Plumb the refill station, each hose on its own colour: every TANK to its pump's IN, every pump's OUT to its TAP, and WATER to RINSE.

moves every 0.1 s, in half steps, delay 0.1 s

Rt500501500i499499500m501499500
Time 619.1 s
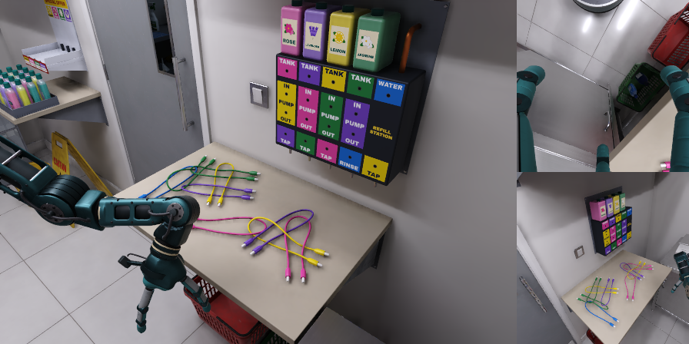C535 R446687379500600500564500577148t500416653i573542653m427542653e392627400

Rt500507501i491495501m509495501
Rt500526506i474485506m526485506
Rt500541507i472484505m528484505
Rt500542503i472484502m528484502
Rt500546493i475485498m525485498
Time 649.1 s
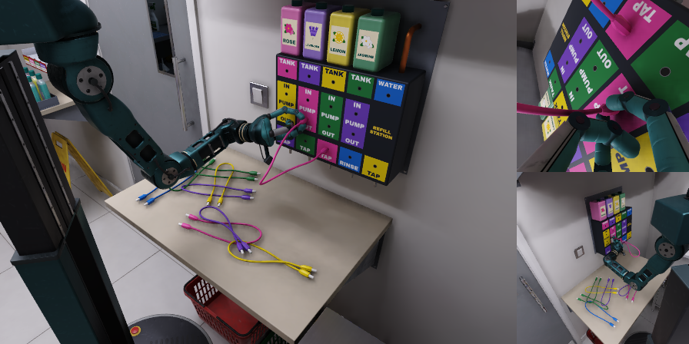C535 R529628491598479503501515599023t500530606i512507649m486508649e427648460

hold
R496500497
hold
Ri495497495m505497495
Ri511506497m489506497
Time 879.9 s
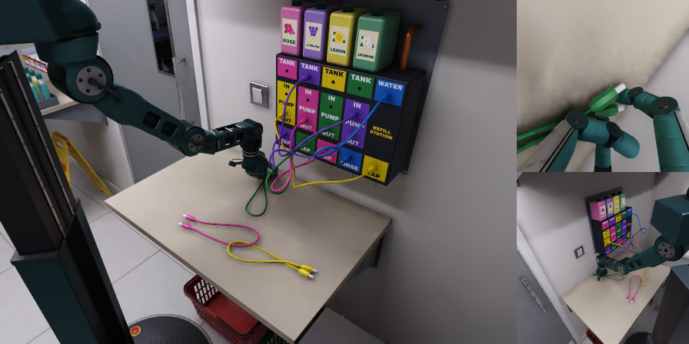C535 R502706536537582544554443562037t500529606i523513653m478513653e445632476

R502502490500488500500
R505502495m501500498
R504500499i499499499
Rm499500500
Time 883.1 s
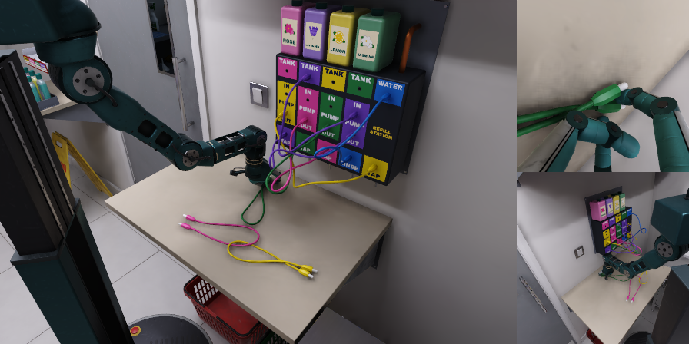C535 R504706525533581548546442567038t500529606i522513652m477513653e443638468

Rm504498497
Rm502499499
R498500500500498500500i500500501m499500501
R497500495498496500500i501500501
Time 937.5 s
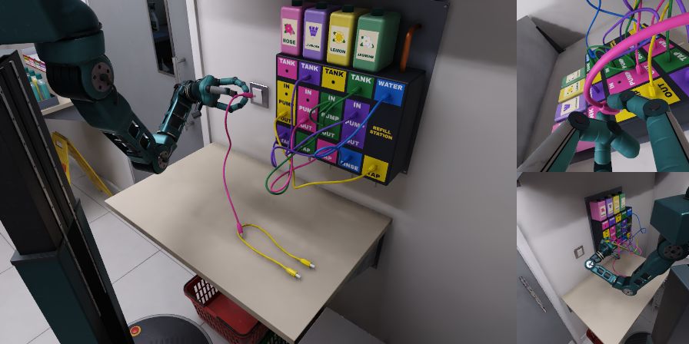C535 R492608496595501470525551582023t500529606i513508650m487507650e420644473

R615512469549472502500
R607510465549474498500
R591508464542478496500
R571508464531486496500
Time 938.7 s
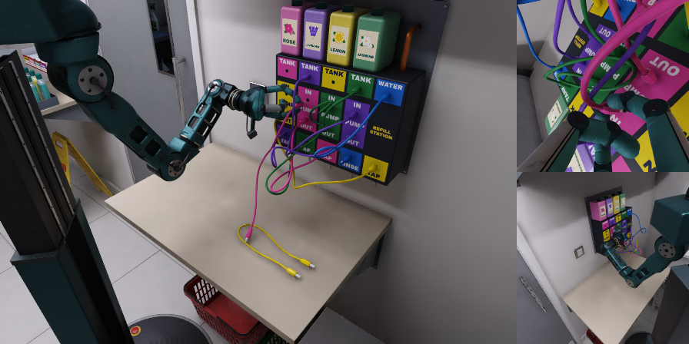C535 R524612486600508495504510599023t500529606i513508650m487507650e430645465

hold
R505500507500502500500
R510498512500502502500
R513498515
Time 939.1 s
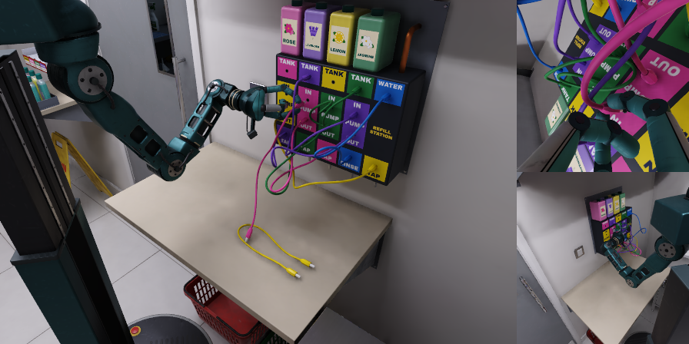C535 R525612487600508494505510599023t500529606i513508650m487507650e431644466

R511500515
R510502512
R508500510
R507502508
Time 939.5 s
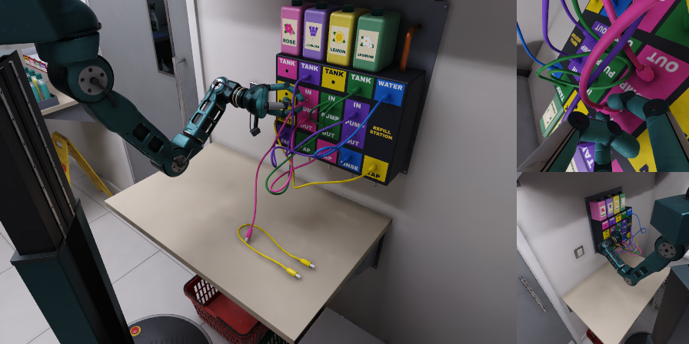C535 R527612489599508494505510599023t500529606i513508650m487507650e433642468

R508502510
hold
hold
hold
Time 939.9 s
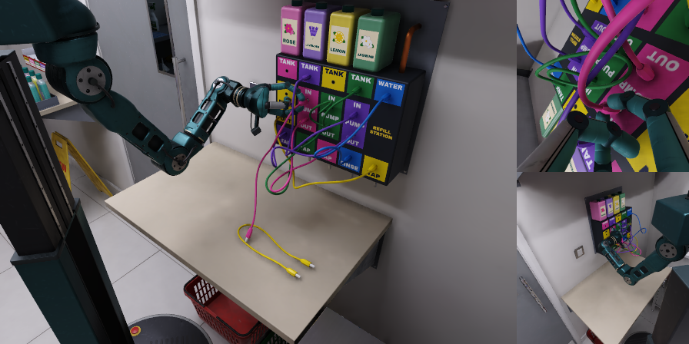C535 R527611489599508494505510599023t500529606i513508650m487507650e433642469

hold
R515504517498496502500
R521506527
R520508529498496502500
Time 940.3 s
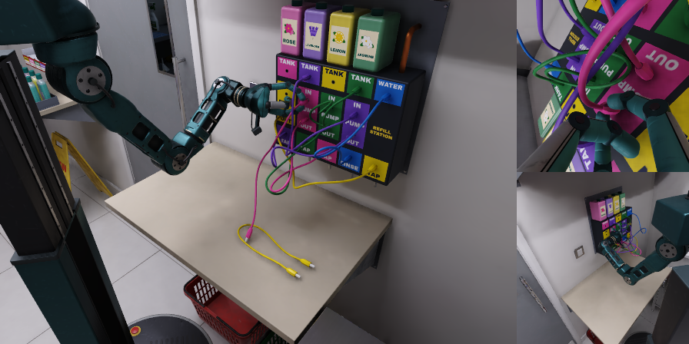C535 R528611490599508494505510599023t500529606i513508650m488507649e434641469

R519510528
hold
R519510526
hold
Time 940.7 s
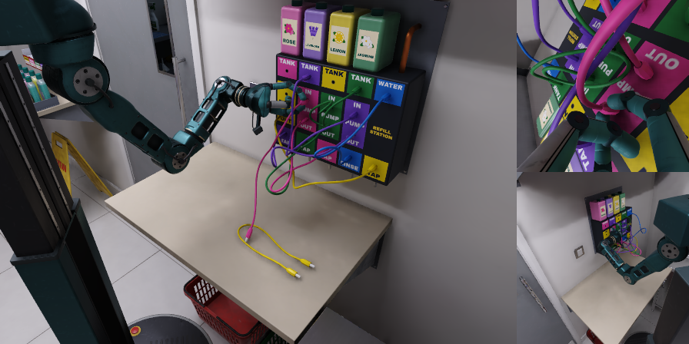C535 R528611491600508494505510599023t500529606i513508649m488507649e434641470

hold
R522512531497496504500
R526512534497494505500
R524514534
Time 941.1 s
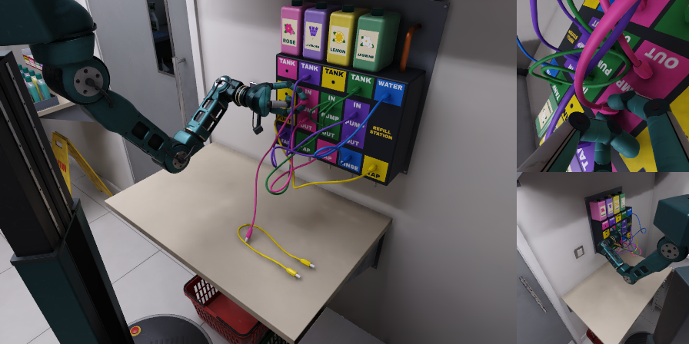C535 R529611492599509495504511599023t500529606i513508649m488507649e435640470

R520514531495496505500
hold
hold
R507510514500498500500
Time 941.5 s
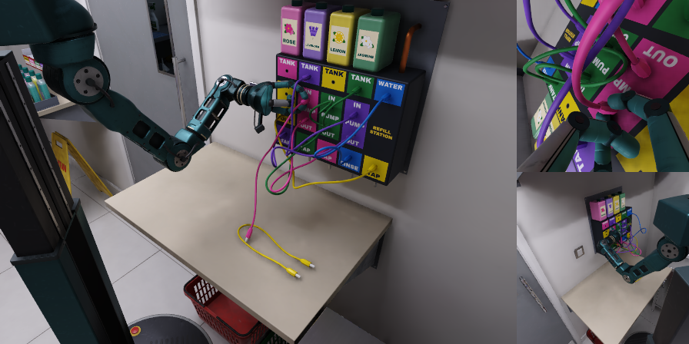C535 R530611492599510495504512599023t500529606i514508649m488507649e435640471

R500506502502502498500
R495502495502502498500
R491500492
R490500490500500500500
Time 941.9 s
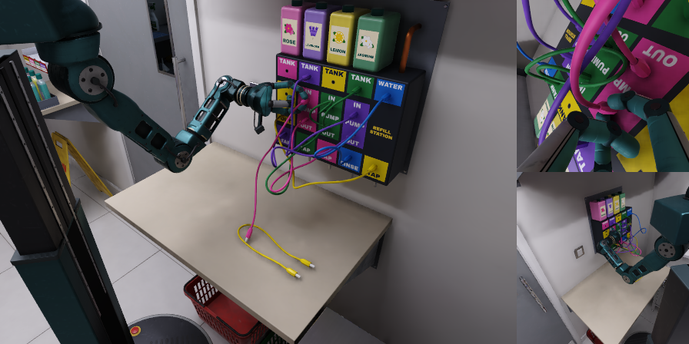C535 R529612492600508495504510599023t500529606i513508650m487507650e434641470

R492500490
hold
hold
Ri512507499m489506499
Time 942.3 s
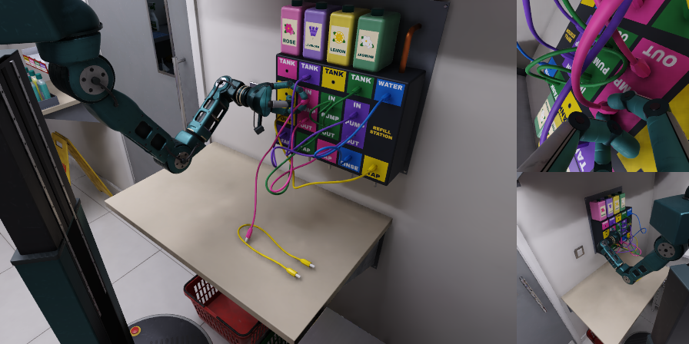C535 R529612492600508495504510599023t500529606i513508650m487507650e434641469

Ri511506497m489506497
Ri511506497m489506497
Ri508505501m491505501
R500500502i502501504m497501504
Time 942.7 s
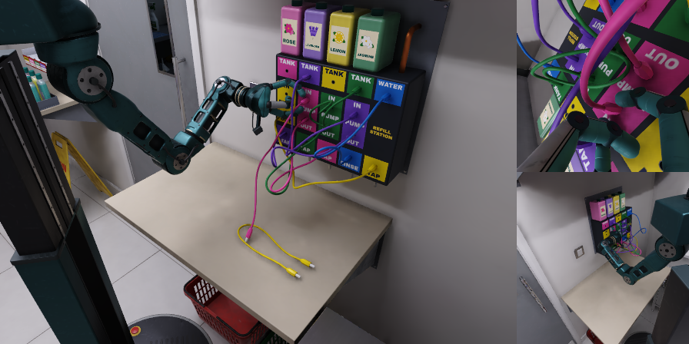C535 R528611490600508494505510599038t500529606i523514647m477513647e434642469

Ri498499504m501499504
Ri496498503m503498503
hold
hold
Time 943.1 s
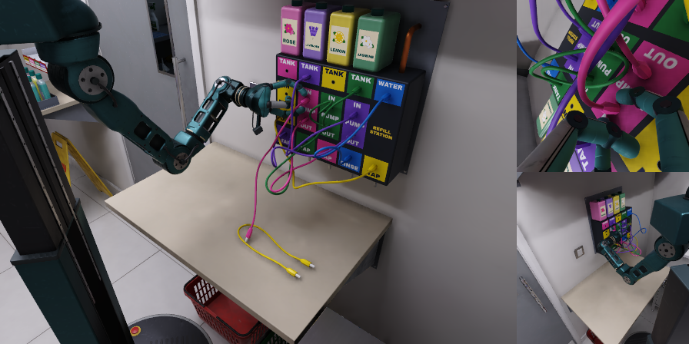C535 R528612491600508494505510599038t500529606i523513652m477513652e434642469

hold
hold
hold
R493500503
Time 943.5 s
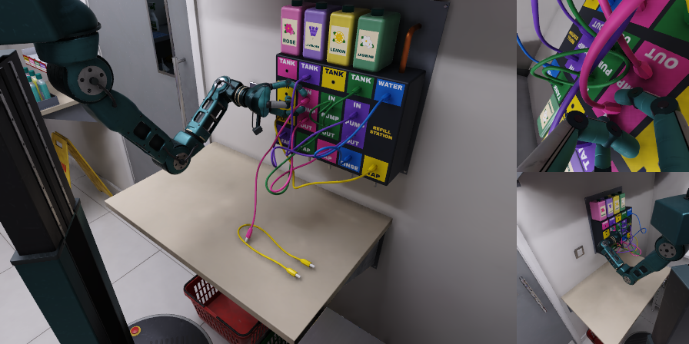C535 R528611491600508494505510599037t500529606i522513652m478513652e434642469

R484498507
R467492509
R452488512
R443484510504500499500
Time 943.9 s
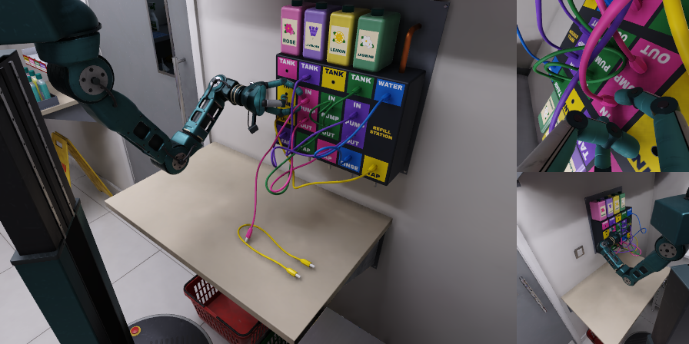C535 R522610493600508494505510599037t500529606i522513652m478513652e431642470

R440482506509498496500
R437484497518496494500
R441490490526496493500
R453502482532496492500
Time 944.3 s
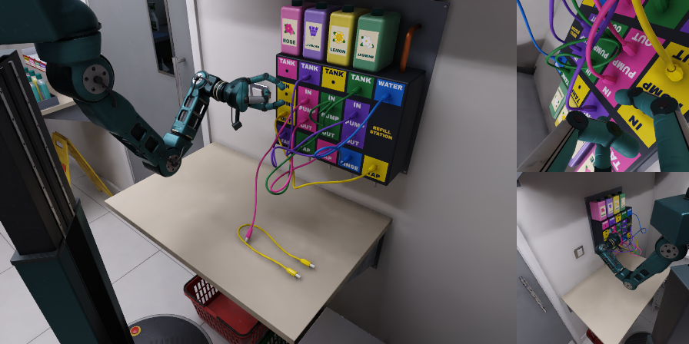C535 R509607493600505497503498600037t500529606i522513652m478513652e425645468

R464510478537496491500
R474518476539496492500
R480522477539498492500
R483524476537498491500
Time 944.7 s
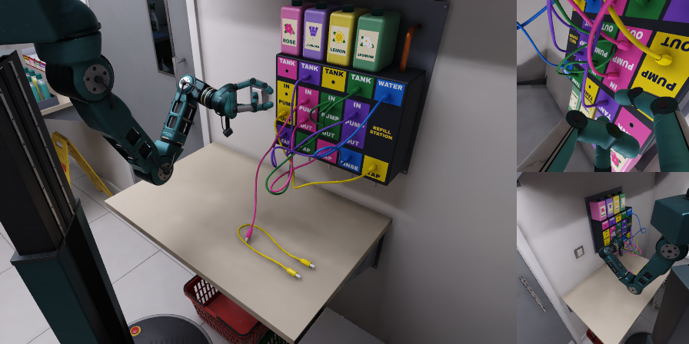C535 R503610488600499501499471596037t500529606i522513652m478513652e420649462

R485524474538500494500
R485526472538502496500
R485526472538502496500
R486528470538502496500
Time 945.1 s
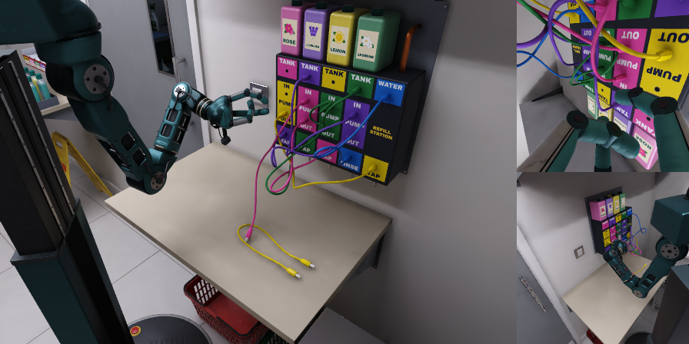C535 R500615483600495499498447585037t500529606i522513652m478513652e416651455

R488528471537504498500
R488530471539506498500
R488530471539508498500
R488534471537508500500
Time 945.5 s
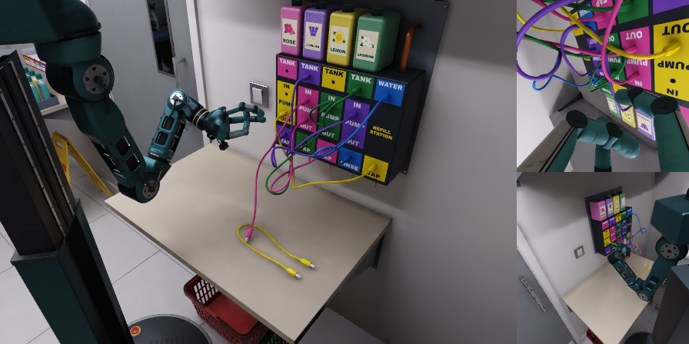C535 R497621477600494494499426567037t500529606i522513652m478513652e412653449

R488534471538510502500
R488536471540512502500
R485542472544514503500
R483554472550518506500
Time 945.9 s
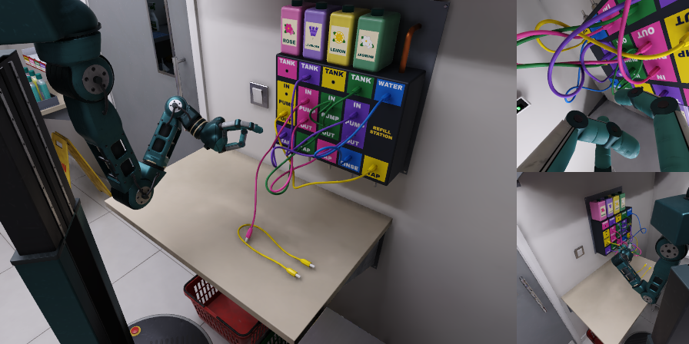C535 R495629470599498485505410543037t500529606i522513652m478513652e409654443

R481566472558524508500
R480578477565530514500
R479588485568534518500
R481594492567540522500
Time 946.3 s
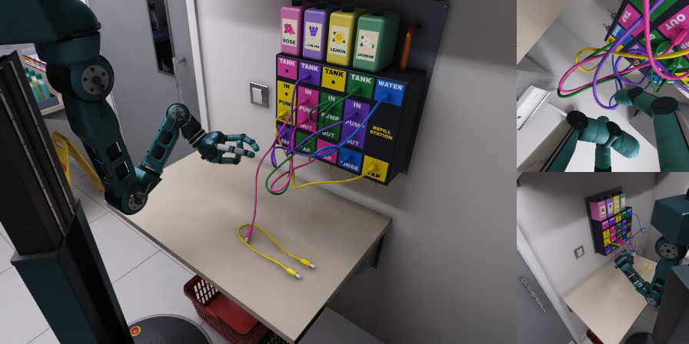C535 R490645465593517468517402498037t500529606i522513652m478513652e407655440

R485596495566544526500
R491594496562548527500
R491590492557550528500
R494586482555554530500
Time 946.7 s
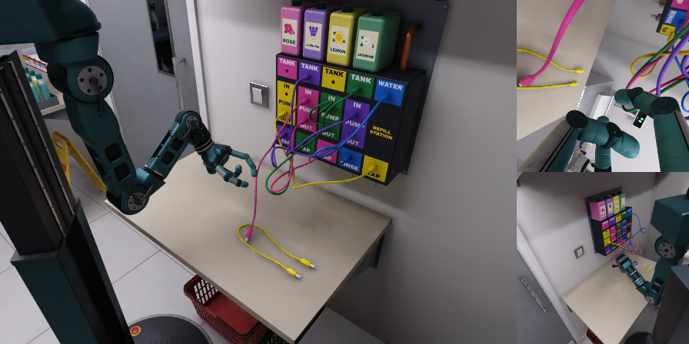C535 R487666464574550454525417450037t500529606i522513652m478513652e409654441

R493580474553556530500
R493576466549558529500
R492570461548560526500
R492562460550560525500
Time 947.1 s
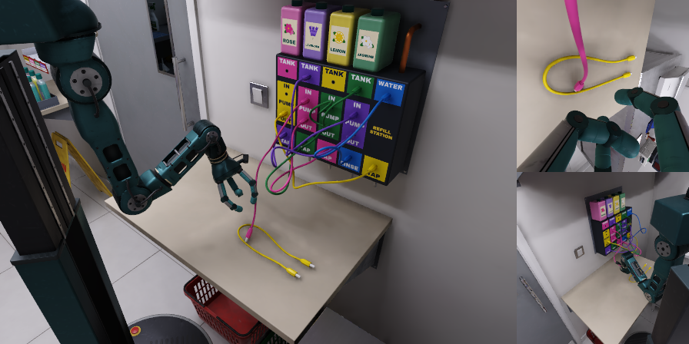C535 R485682457541579453511445417037t500529606i522513652m478513652e411654440

R494554462550560523500
R495544466551558519500
R498534473552554515500
R501522478551548509500
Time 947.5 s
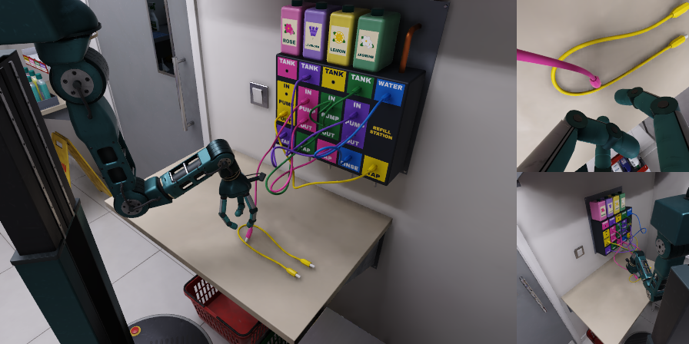C535 R483692451512596475478478405037t500529606i522513652m478513652e411654437

R505512485546542506500
R508504489540534502500
R510498492535528499500
R509494494527522498500
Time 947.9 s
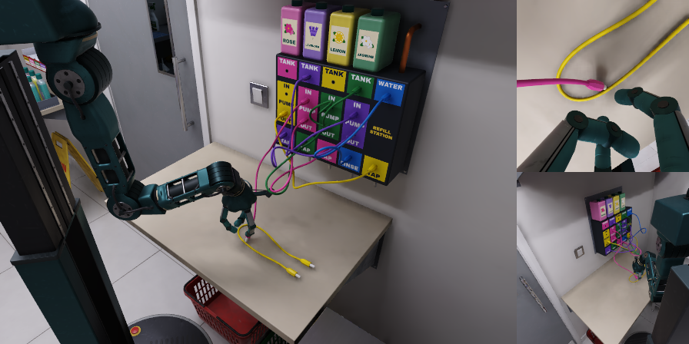C535 R485694449506600503454506411037t500529606i522513652m478513652e409655435

R507494495521518496500
R507496497513512497500
R504496499509506498500
hold
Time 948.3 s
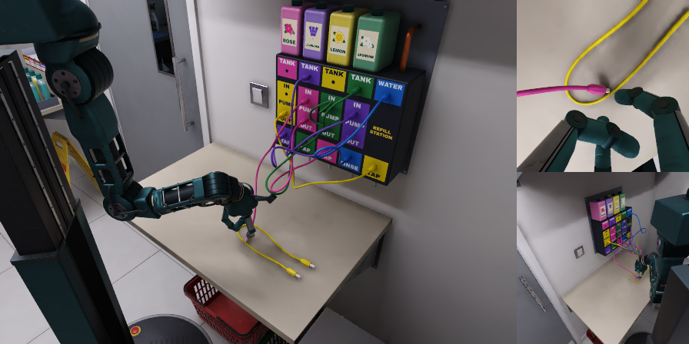C535 R486693449509599514446516417037t500529606i522513652m478513652e408655434

hold
hold
R505508505498500502500
R508518512
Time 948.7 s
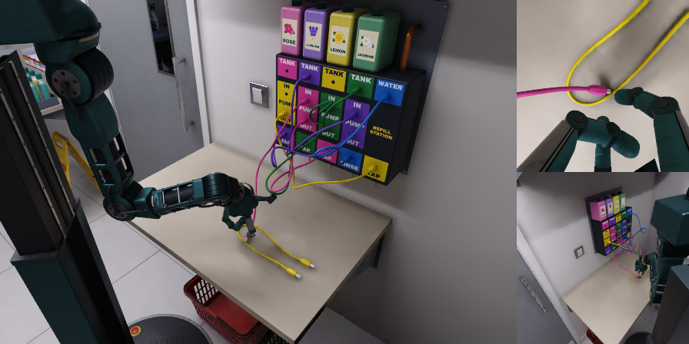C535 R486693449509599514446516417037t500529606i522513652m478513652e408655434

R510522519498500502500
R512522519
R512520519
R511520517
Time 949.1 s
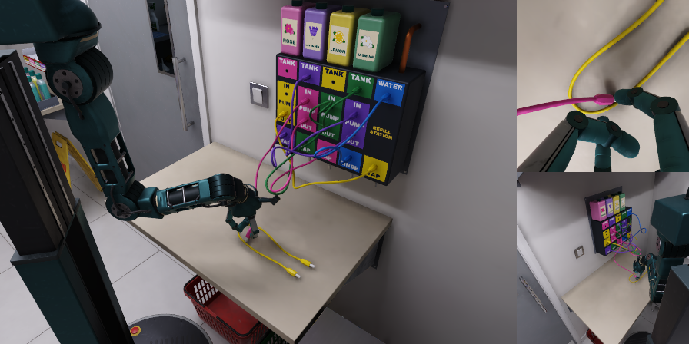C535 R489698453508599513446515417037t500529606i522513652m478513652e410655435

R508514512
R506508509
R503504505
hold
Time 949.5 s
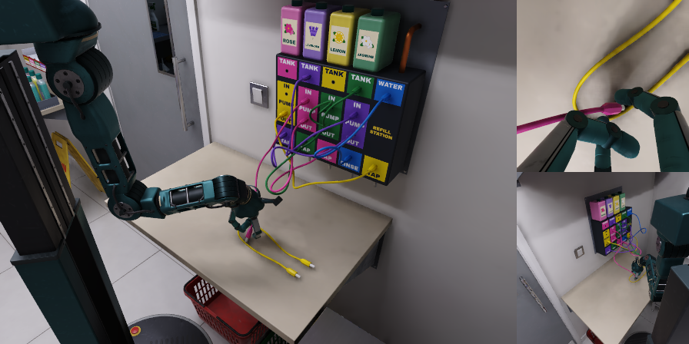C535 R490700455508599513446515417037t500529606i522513652m478513652e411654435

hold
hold
Ri492495500m509495500
Ri480489492m519489493
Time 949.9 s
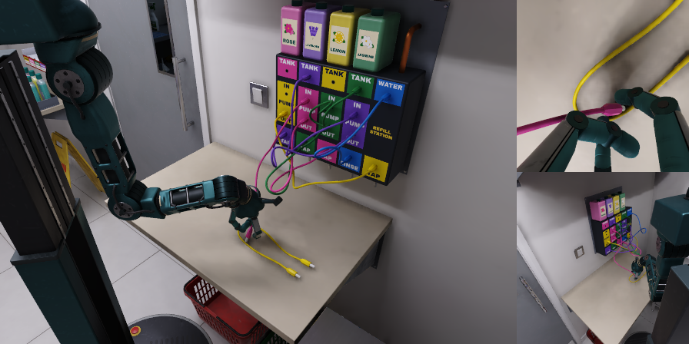C535 R490700455508599513446515417037t500529606i522513652m478513652e410654435

Ri478487489m522488489
Ri478487485m522487486
Ri478487484m522487484
hold
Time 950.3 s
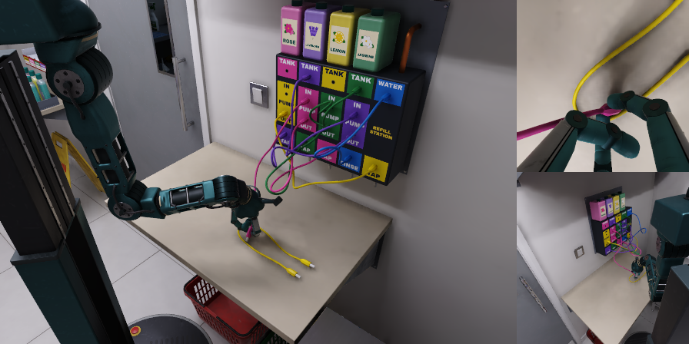C535 R490700455508599513446515417023t500529606i513508650m487508650e410654435

hold
hold
hold
R490492510496496499500
R477484522488490499500
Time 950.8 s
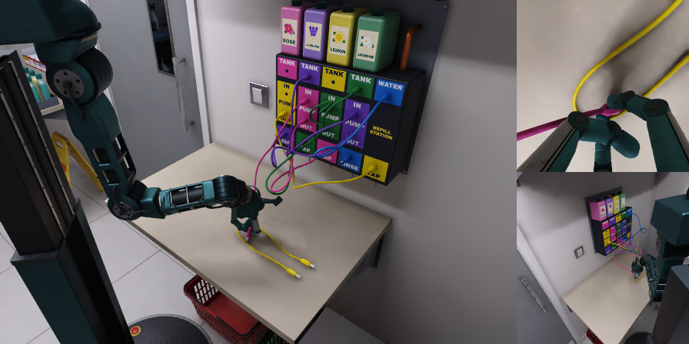C535 R490700455508599513446515417023t500529606i513508650m487508650e410655435

R456484542474474499500
R441486557460460496500
R438482561451450490500
R443476556446446483500
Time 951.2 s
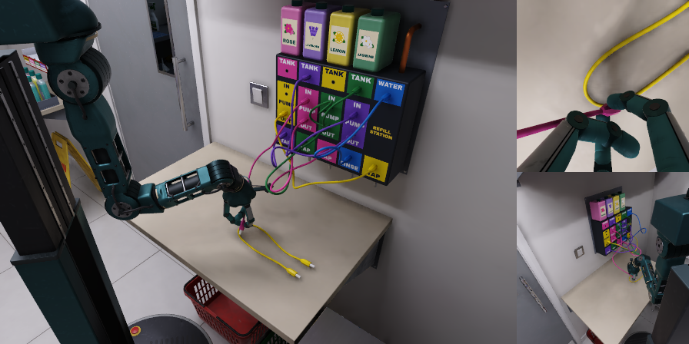C535 R482697462509600497461501408023t500529606i513508650m487508650e407655436

R455468548446444474500
R465460542449444469500
R473448539452446465500
R479436541455446462500
